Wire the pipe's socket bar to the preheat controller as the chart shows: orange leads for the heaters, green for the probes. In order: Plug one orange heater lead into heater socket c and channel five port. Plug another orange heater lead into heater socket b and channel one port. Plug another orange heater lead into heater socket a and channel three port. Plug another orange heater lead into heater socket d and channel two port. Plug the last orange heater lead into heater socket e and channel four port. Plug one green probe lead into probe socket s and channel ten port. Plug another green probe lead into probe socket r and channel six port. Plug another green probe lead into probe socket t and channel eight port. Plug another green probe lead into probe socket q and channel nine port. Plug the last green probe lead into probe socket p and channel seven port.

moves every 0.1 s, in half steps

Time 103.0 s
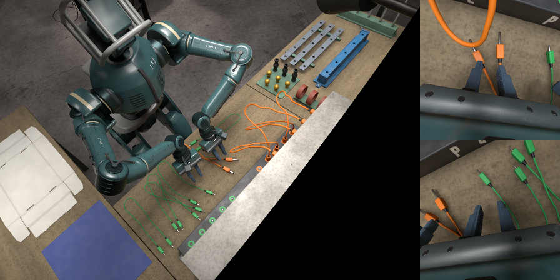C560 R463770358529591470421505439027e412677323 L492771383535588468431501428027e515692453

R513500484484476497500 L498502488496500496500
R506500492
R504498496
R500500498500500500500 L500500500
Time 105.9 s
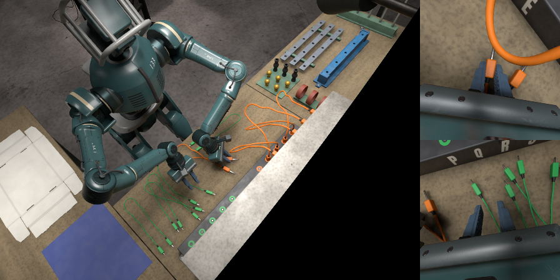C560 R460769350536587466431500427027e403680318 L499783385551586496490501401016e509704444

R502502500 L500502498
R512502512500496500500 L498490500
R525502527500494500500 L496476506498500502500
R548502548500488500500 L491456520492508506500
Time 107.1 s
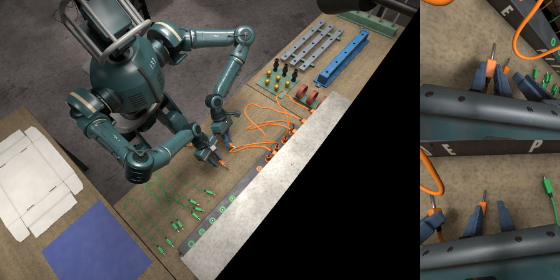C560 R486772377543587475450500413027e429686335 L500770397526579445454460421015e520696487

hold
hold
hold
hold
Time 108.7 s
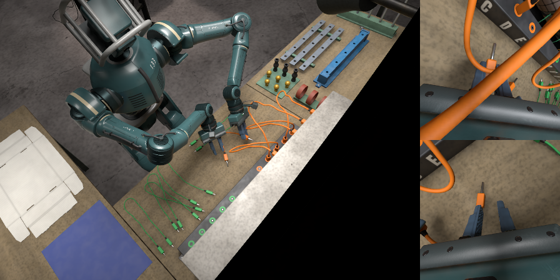C560 R486772390522587456411500455027e442693353 L518770406525579444454459422015e517692502

hold
hold
hold
hold
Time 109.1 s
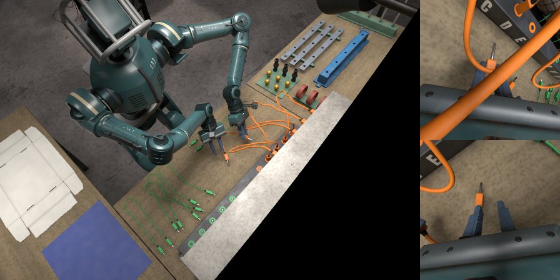C560 R486772390522587456411500455027e442693353 L518770406525579444454459422015e517692502

R508500506500508500500 L516500503
R516500513500516500500 L534500507
R523498521500526500500 L558500512
R525498525500532500500 L568498514
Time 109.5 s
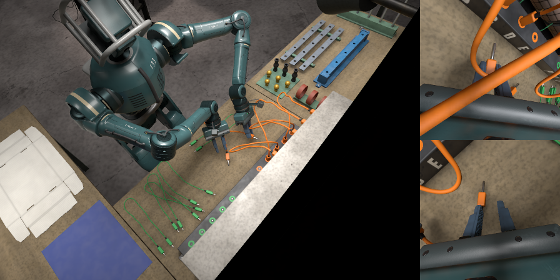C560 R490772393516587453405500468027e444695358 L526770408525579444454459422015e516691504

R521498521500526500500 L558498512
R514498514500518500500 L540498507
R508498506 L520498503
hold
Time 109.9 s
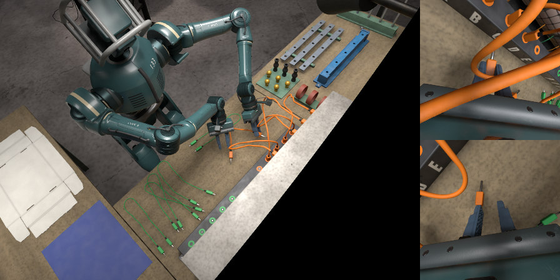C560 R492772396510587452402500479027e446697364 L533770409525579444454459422015e516688505

R500500500
hold
hold
hold
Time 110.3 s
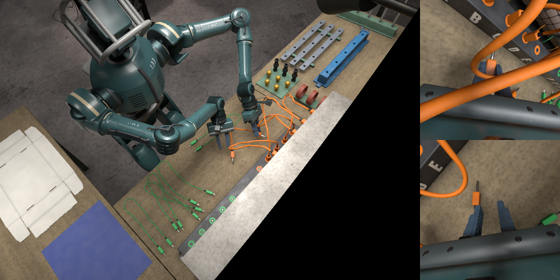C560 R492772396511587452402500478027e446697364 L533770409525579444454459422015e516688505

hold
hold
hold
hold
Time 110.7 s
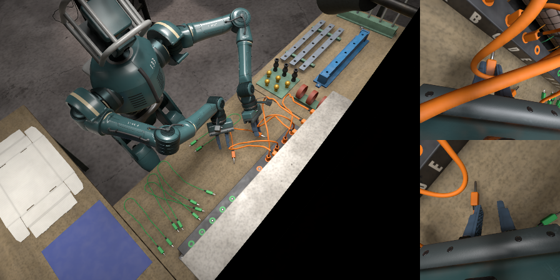C560 R492772396511587452402500478027e446697364 L533770409525579444454459422015e516689505

R500500498
R496500494500502500500 L496500492 B500501503
R490500486500504500500 L491500482500502500500 B501503507
R485500477500506500500 L485500471500506500500 B501505512
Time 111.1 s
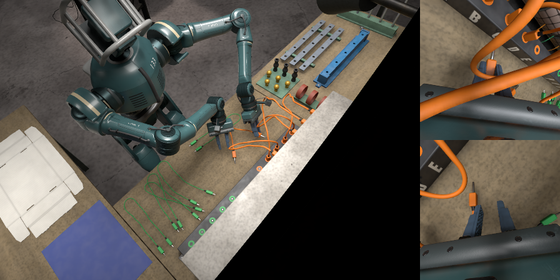C560 R492772395510587452402500479027e447697364 L533770409525579444454459421015e516689505

R481500471500506500500 L483500463500508500500 B501507516
R475500467500508500500 L479498455500508500500 B501507519
R473500465500508500500 L478498453498508500500e511498454 B501508520
R473502463500508500500 L476500451500508502500 B502508521
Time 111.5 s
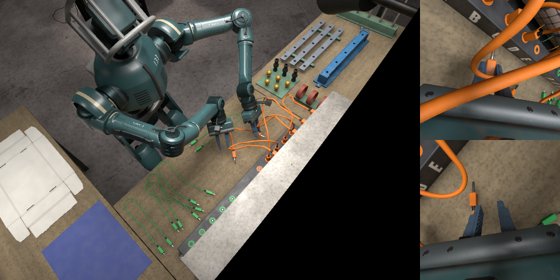C560 R492772395511587452402500479027e450696362 L533770409525579444453459422015e518689505

R475500463500508500500 L478500453500508500500 B502508520
R477500467500508500500 L479498457500508500500 B501507518
R481500473500506500500 L483500467 B501506515
R487500484500504500500 L489498478500504500500 B501504511
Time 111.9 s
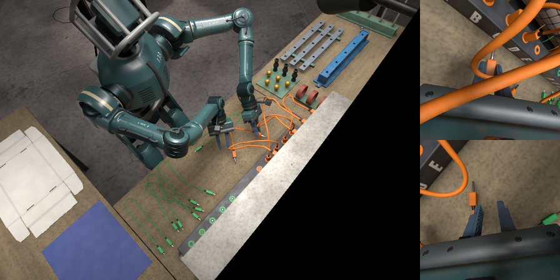C560 R492772396511587452402500479027e454695360 L533770409525579444454459421015e519689505

R494500490 L494500488 B500502506
hold
hold
hold
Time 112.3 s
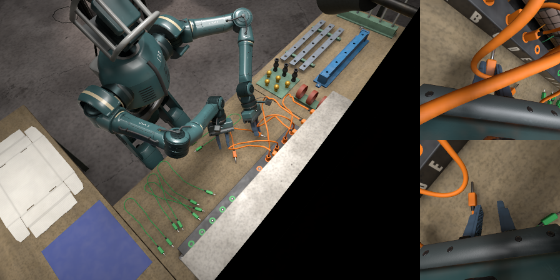C560 R492772396511587452402500479027e455695360 L533770410525579444454459421015e519690506

L500500500
hold
hold
R508500502500506500500 L516498501
R518498505500514502500 L536498499
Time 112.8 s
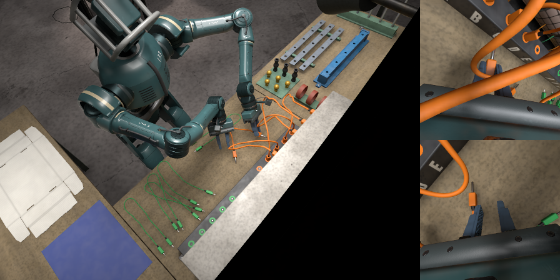C560 R493772396510587452402500480027e455695360 L534770410525579444454459421015e519689506

R532498507500522502500 L560500500
R540500509500526500500 L572498498
R534500509500522498500 L562498500e502496490
R522500507500516500500 L544496499
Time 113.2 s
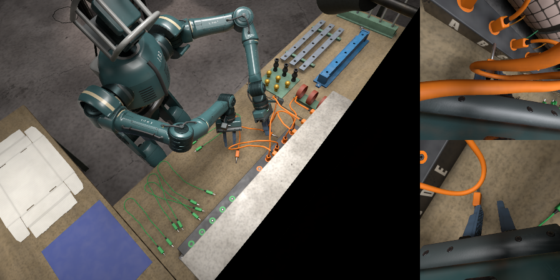C560 R500772398502587451400500496027e458697367 L547769409525579444454459422015e519686503

R510500502500508500500 L520500503
hold
R500500498
L500498500
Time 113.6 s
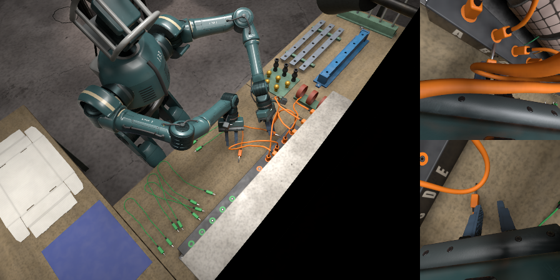C560 R501772398500587451400500500027e458698369 L549769410525579444454459421015e519687502

hold
hold
hold
hold
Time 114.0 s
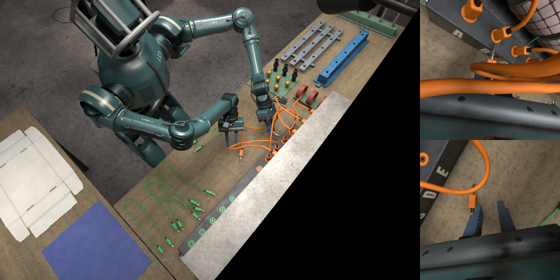C560 R501772398500587451400500499027e458698369 L549769410525579444454459421015e519687502

hold
hold
hold
R512500500500506500500 L518500495e502508494
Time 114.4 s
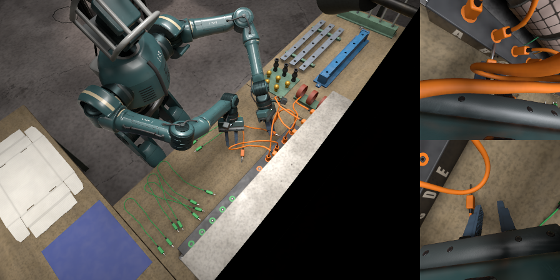C560 R501772398500587451400500499027e458698369 L549769410525579444454459421015e519687502

R526500501500512500500 L538500491e500512490
R540500501500520500500 L562500488e503516478
R548500502500526500500 L574500486e503520470
R542500501500522500500 L564498486e503520470
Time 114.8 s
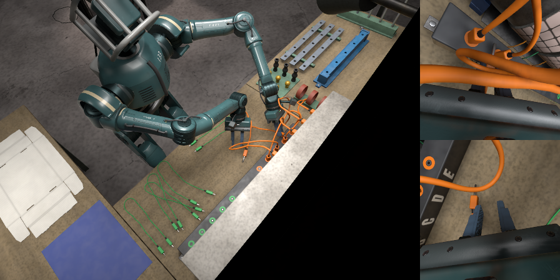C560 R508772398493587451401499513027e460700377 L561769407525579444454459421015e520690498

R528500503500514498500 L542500491
R514502500 L534502493
R506500498500502500500
hold
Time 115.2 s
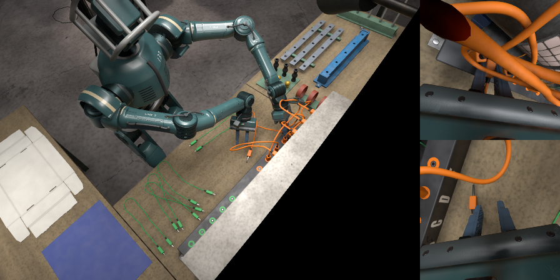C560 R512772398490587452402500519027e460701381 L566769406525579444454459422015e520692496

hold
hold
hold
hold
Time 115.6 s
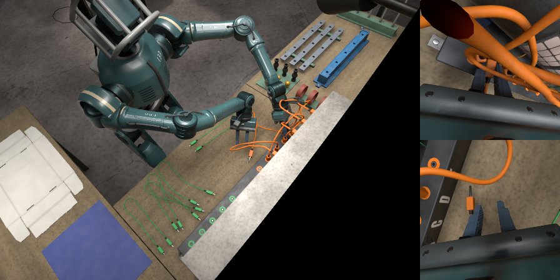C560 R512772398490587452402499519027e460701382 L566769406525579444454459422015e520692496

hold
hold
hold
hold
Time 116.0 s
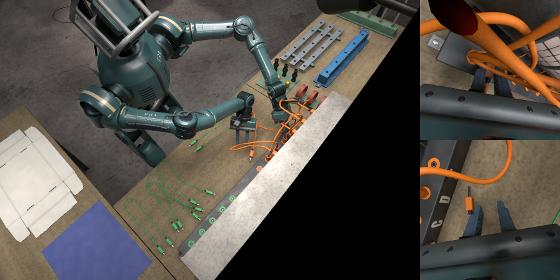C560 R512772398490587452402499519027e460701381 L566769406525579444454459422015e520692496

L502502498 B500501499
R498502498 L500502498 B500503499
R496502496 L498502496500498500500 B501505498
R494500494500498500500 L496502496 B501506497
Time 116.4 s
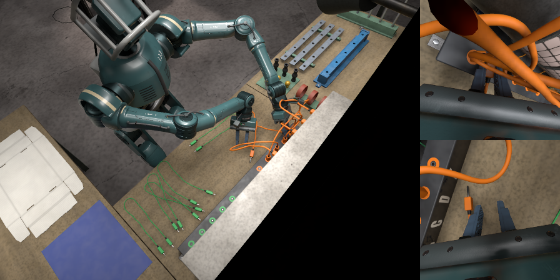C560 R512772398490587452402500520027e461701381 L566769406525579444454459421015e521692496

R492500494 L494502498 B502507496
R490500494500498500500 L492502496500498498500 B502509496
R490502492500498500500 L490502494 B502510495
R490502490500498500500 L490502494500498500500 B502512494
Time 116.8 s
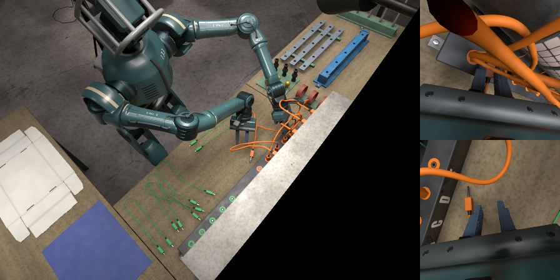C560 R512772398490587451402500519027e462700380 L566769406525579444454459421015e524690497

R488502490 L488502494500498500500 B502513494
R488500490500498500500 L486502492 B502514494
R486500488500496500500 L486502494500498500500 B503515493
R484500487 L484502493500496500500 B503515492
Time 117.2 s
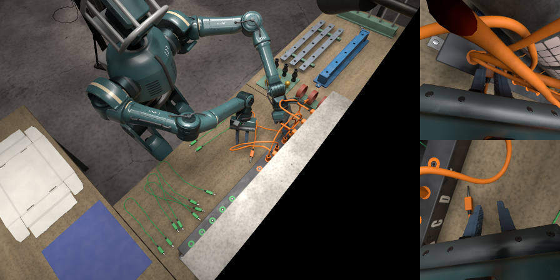C560 R512772398491587451402500519027e463699378 L566769406525579444454459421015e529689498

R484502485500498502500 L484502493500496500500 B503516492
R484500485500498502500 L484502491 B503516492
R484500487500496500500 L482502491500498500500 B503517492
R484502487500496500500 L482502491500496500500 B503517492
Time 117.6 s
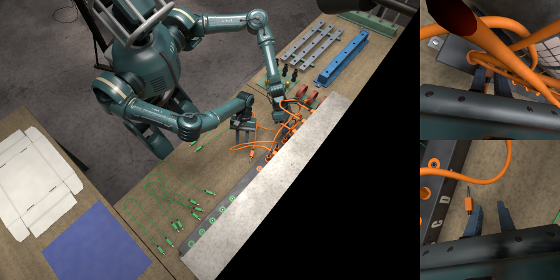C560 R512772398491587451402500519027e465698377 L566769406525579444454459421015e534688499

R482502485 L482502491500496500500 B503517492
R482500485500498500500 L482502493 B503517492
R482500485500496500500 L482502493500498500500 B503517492
R484500487 L482502493500496500500 B503516492
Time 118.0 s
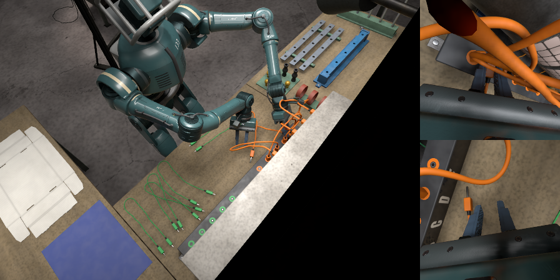C560 R512772398490587452402500519027e466697376 L566769406525579444453459422015e540688501

R486500488500498502500 L484502493 B503515493
R486500488500498500500 L484502493500496502500 B503515493
R486500488500496500500 L486502494 B503514493
R488500490 L486502496500498500500 B502513494
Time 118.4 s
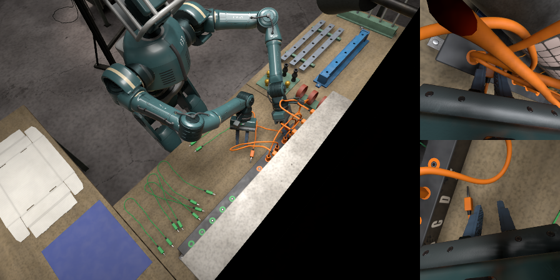C560 R512772398490587451402500519027e466696376 L566769406525579444454459421015e546689502

R488502490 L488502496 B502512495
R488502492500498500500 L490502496500498500500 B502511495
R490500494 L492502498 B502509495
R492500494 L494502500 B501508496
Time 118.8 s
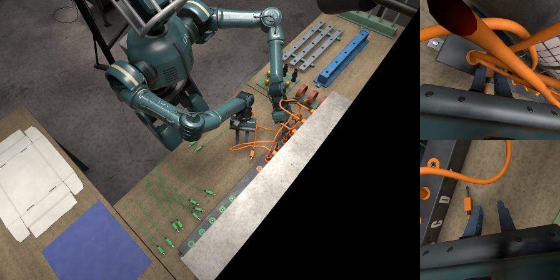C560 R512772398490587451402500520027e467696376 L566769406525579444453459422015e549690503

R494500496 L494502500500498500500 B501506497
R496500496 L496502500 B501505498
R498500498500498500500
hold
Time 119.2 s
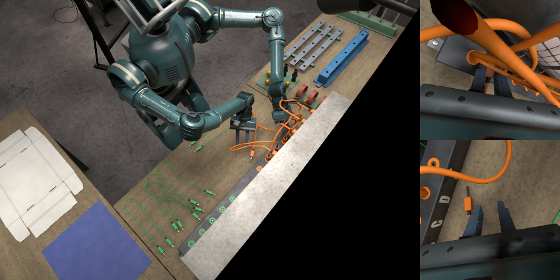C560 R512772398490587451402500520027e467696376 L566769406525578443454458422015e551690503

hold
R500500498 L500502502
hold
hold
hold
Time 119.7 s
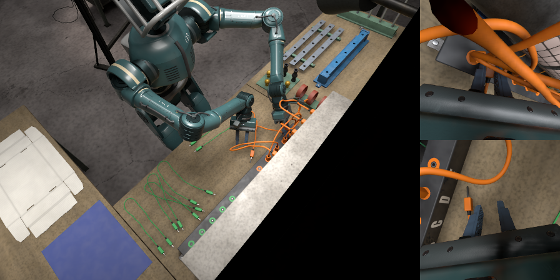C560 R512772398491587451402500519027e467696376 L566769406525578443454458422015e551690503

L516502491
R502500500500502500500 L535504477
R516502495502512500500 L567504456
R536506489502526500500 L602504433
